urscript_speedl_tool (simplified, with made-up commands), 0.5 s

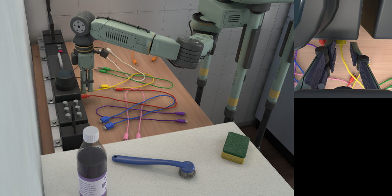R -186 648 1018, 0 100 0, -34 0 94, 26. Base. Camera 714, 4 56 83, 100 -7 0

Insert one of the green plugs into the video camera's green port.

speedl(in_tool([-0.109, 0.163, -0.012, 0.00, -0.01, 0.52]), a=5)
rq_move(156)
set_base([0.000, 0.000, 0.000])
